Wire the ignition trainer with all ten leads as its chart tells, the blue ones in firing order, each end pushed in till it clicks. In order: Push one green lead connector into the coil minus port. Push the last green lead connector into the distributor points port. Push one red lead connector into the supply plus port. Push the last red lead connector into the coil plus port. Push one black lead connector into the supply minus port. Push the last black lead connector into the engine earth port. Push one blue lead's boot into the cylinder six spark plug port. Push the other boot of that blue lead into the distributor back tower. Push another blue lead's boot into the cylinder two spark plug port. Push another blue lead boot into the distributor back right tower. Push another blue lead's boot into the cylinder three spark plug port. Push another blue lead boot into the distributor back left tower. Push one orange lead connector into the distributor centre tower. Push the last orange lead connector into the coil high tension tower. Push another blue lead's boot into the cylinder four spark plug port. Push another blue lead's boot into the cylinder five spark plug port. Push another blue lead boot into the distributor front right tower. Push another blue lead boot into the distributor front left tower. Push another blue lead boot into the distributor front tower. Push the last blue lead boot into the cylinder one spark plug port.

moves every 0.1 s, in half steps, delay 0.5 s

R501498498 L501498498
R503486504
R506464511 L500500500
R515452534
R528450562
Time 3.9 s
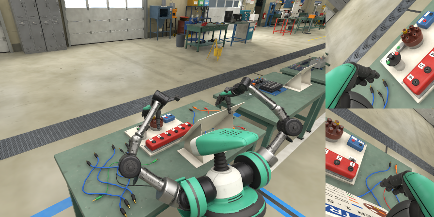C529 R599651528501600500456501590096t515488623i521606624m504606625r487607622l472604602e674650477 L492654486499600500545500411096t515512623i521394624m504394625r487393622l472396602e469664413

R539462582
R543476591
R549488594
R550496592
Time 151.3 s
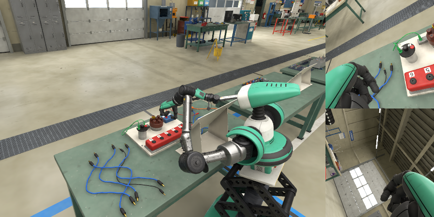C529 R563682636437547562435424491016t517525606i517569608m506543574r490540566l479539559e694663605 L512650490501600500586499448016t518475606i517432608m506456574r490460566l479461560e537663419

R557466525474540512500
R558466523474540512500
R561462520473540511500
R564460519471538511500
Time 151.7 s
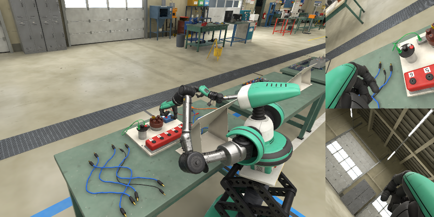C529 R575676643449551569449417523016t517525606i517569608m506543574r490540566l479539559e698663603 L512650490501600500585499448016t518475606i517432608m506456574r490460566l479461560e537663419

R567458516469536510500
R571456514465532508500 L501498498
R574448506463526507500
R578442499463518504500
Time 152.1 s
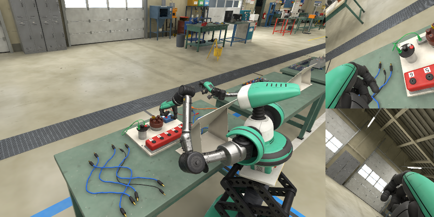C529 R588670648464561571468421552016t517525606i517569608m506543574r490540566l479539559e700661603 L512650490501600500585499448016t518475606i517432608m506456574r490460566l479461560e537663419

R574440488463504498500
R567438476463490494500 L500500500
R553440463466478488500
R538444456468470483500
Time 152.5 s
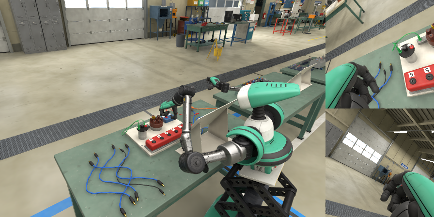C529 R604661651475575561490435575016t517525606i517569608m506543574r490540566l479539559e704659601 L512650490501600500585499448016t518475606i517432608m506456574r490460566l479461560e537663419

R525450452474464479500
R514454451477460478500e486474502
R508458451480460477500e481464502
R503460451481460475500
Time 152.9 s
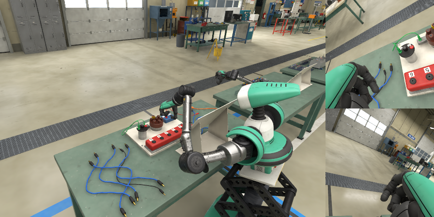C529 R619649646477589538489458590016t517525606i517569608m506543574r490540566l479539559e709657598 L512650490501600500585499448016t518475606i517432608m506456574r490460566l479461560e537663419

R499468455483462474500
R496474463486466478500
R497478470492478485500
R498482472496490494500
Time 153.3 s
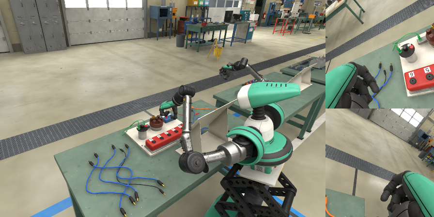C529 R624639635483598514459480589016t517525606i517569608m506543574r490540566l479539559e707651599 L512650490501600500585499448016t518475606i517432608m506456574r490460566l479461560e537663419

R499488478
hold
hold
hold
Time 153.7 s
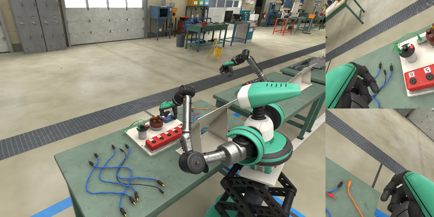C529 R624633625498600500435499576016t517525606i517569608m506543574r490540566l479539559e700645600 L512650490501600500585499448016t518475606i517432608m506456574r490460566l479461560e537663419

hold
B500502500
B499506500
B498510499
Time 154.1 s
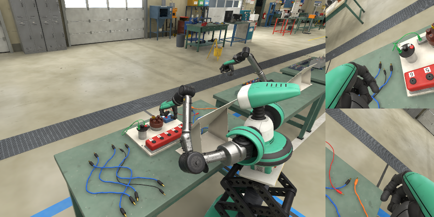C529 R624631621499600500433500574016t517525606i517569608m506543574r490540566l479539559e699644600 L512650490501600500585499448016t518475606i517432608m506456574r490460566l479461560e537663419

B498514498
B498519497
B497523497
B496526496
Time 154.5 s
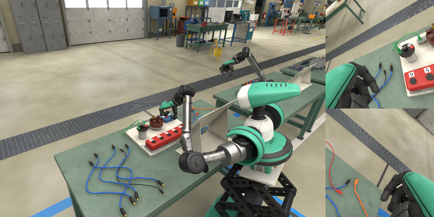C529 R624631621499600499433500574016t517525606i517569608m506543574r490540566l479539559e699644599 L511650489501600499585499448016t518475606i517432608m506456574r490460566l479461560e537663418

B496529496
R499498497 B495533495
B495537495
B495541494
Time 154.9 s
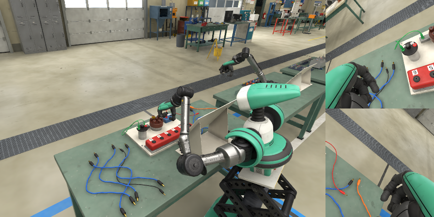C529 R621631616499600499434500575016t517525606i517569608m506543574r490540566l479539559e696644592 L508650484501600499585499447016t518475606i517432608m506456574r490460566l479461560e532663412

B494544494
B493546494
B493549494
B493552493
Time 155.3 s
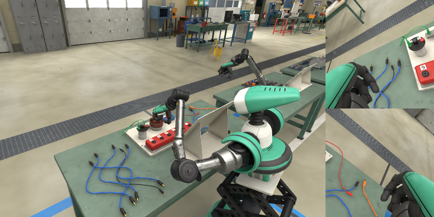C529 R616631605499600499435500576016t517525606i517569608m506543574r490540566l479539559e690644579 L501650475501600499584499446016t518475606i517432608m506456574r490460566l479461560e524663402

B493554492
B493556492
B492558492
B492560492
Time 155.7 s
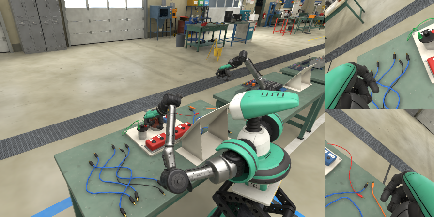C529 R608631589499600500436500577016t517525606i517569608m506543574r490540566l479539559e681644562 L491650461501600500583499445016t518475606i517432608m506456574r490460566l479461560e512663387

B492561491
B491562491
B491563491
B492564491
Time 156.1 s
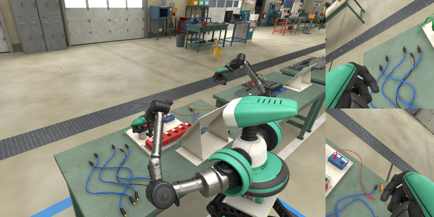C529 R598631570499600499438500578016t517525606i517569608m506543574r490540566l479539559e670644541 L477650445501600499582499443016t518475606i517432608m506456574r490460566l479461560e497663370

B492564491
B491564492
B491564492
B491564491
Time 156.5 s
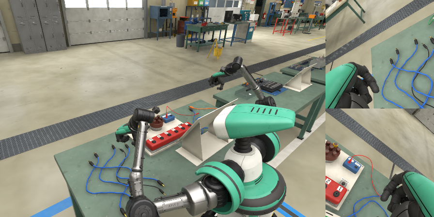C529 R586631548499600500440500580016t517525606i517569608m506543574r490540566l479539559e657644517 L463650427501600499580499441016t518475606i517432608m506456574r490460566l479461560e480663351

B492563491
B492562491
B492560492
B492559492
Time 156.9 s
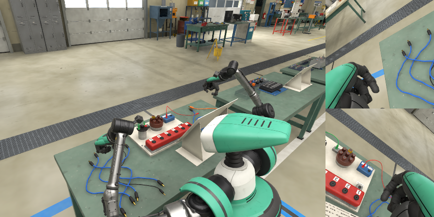C529 R573631527499600500442500581016t517525606i517569608m506543574r490540566l479539559e643644494 L446650408501600499579499439016t518475606i517432608m506456574r490460566l479461560e462663333

B492557492
B492555492
B493553493
B493551493
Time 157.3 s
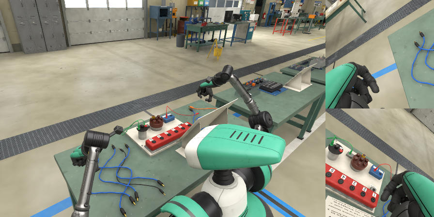C529 R559631506499600500444500583016t517525606i517569608m506543574r490540566l479539559e629644471 L430650391501600500577499436016t518475606i517432608m506456574r490460566l479461560e444663315

B493548493
B494545494
B495542494
B495539495
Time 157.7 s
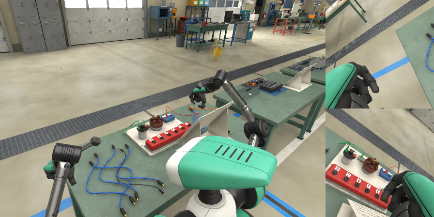C529 R547631487499600500446500584016t517525606i517569608m506543574r490540566l479539559e616644452 L415650375501600500576499435016t518475606i517432608m506456574r490460566l479461560e427663299

B495535495
B495532496
B496528496
B497524496
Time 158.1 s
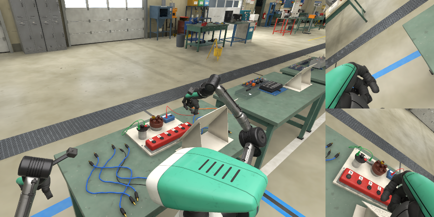C529 R536631472499600500448500585016t517525606i517569608m506543574r490540566l479539559e605644435 L402650362501600500574499433016t518475606i517432608m506456574r490460566l479461560e413663287

B497521497
B497517498
B498512498
B499508499
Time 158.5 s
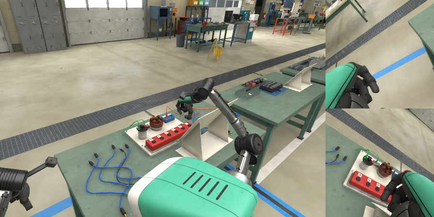C529 R528631461499600500449500586016t517525606i517569608m506543574r490540566l479539559e597644424 L393650353501600499573499432016t518475606i517432608m506456574r490460566l479461560e403663278

B500505500
hold
hold
hold
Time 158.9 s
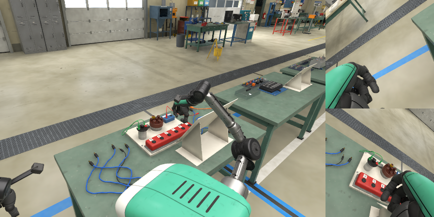C529 R524631455499600500450500586016t517525606i517569608m506543574r490540566l479539559e593644418 L387651348501600500573499431016t518475606i517432608m506456574r490460566l479461560e398663274

hold
hold
hold
hold
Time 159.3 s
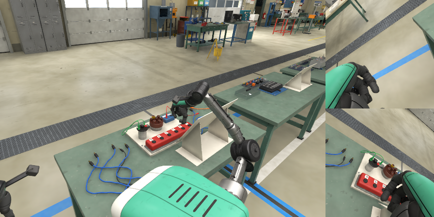C529 R523631454499600500450500586016t517525606i517569608m506543574r490540566l479539559e592644417 L386650348501600499573499431016t518475606i517432608m506456574r490460566l479461560e397663273

B500503497
B500507492
B500512487
B500517482
B500523476
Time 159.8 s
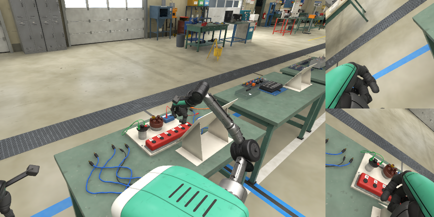C529 R523631454499600500450500586016t517525606i517569608m506543574r490540566l479539559e592644417 L386650348501600499573499431016t518475606i517432608m506456574r490460566l479461560e397663273

B500527471
B501532466
B501536462
B501540457
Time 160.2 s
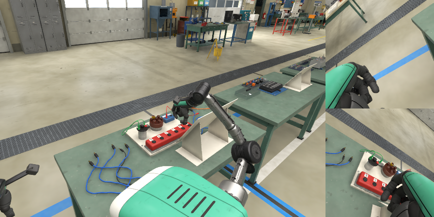C529 R524631452499600500452500588016t517525606i517569608m506543574r490540566l479539559e592644412 L385650349501600499571499429016t518475606i517432608m506456574r490460566l479461560e392663274

B501544453
B502548449
B502551445
B502555441
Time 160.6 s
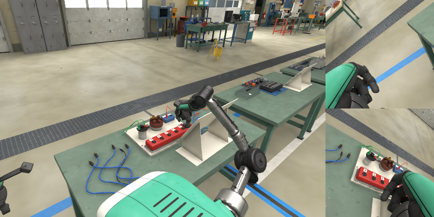C529 R528631443499600500461500592016t517525606i517569608m506543574r490540566l479539559e592644397 L379650354500600499564499423016t518475606i517432608m506456574r490460566l479461560e378663280

B502558438
B503560436
B503562434
B503564431
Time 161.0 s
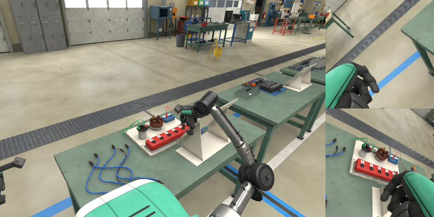C529 R531631430499600500474500597016t517525606i517569608m506543574r490540566l479539559e588644374 L371650363500600499552499415016t518475606i517432608m506456574r490460566l479461560e359663290

B504566430
B504567429
B504568427
B504568427
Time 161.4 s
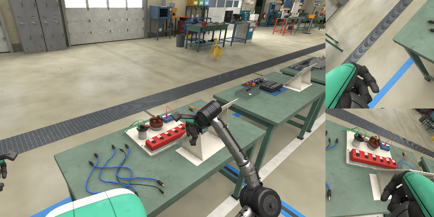C529 R533631412499600500493500600016t517525606i517569608m506543574r490540566l479539559e578644346 L363650377500600499536499407016t518475606i517432608m506456574r490460566l479461560e338663308

B504568427
B503567427
B503567428
B504566430
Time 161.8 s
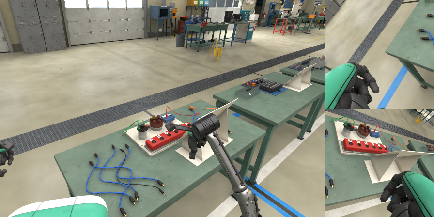C529 R531631393499600500514500599016t517525606i517569608m506543574r490540566l479539559e560644318 L358650393500600499515499401016t518475606i517432608m506456574r490460566l479461560e318663332

B504565431
B503563432
B502561435
B503559438
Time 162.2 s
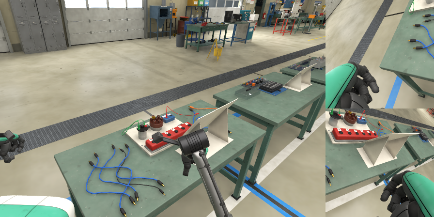C529 R525631373499600500535500594016t517525606i517569608m506543574r490540566l479539559e537644294 L356650412500600499493499400016t518475606i517432608m506456574r490460566l479461560e303663360

B503556440
B502552443
B501549448
B501546452
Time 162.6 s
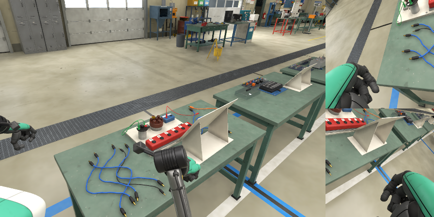C529 R515631357499600501553500585016t517525606i517569608m506543574r490540566l479539559e512644277 L357650429500600499473499404016t518475606i517432608m506456574r490460566l479461560e296663388

B501542455
B501537460
B501533465
B501529469
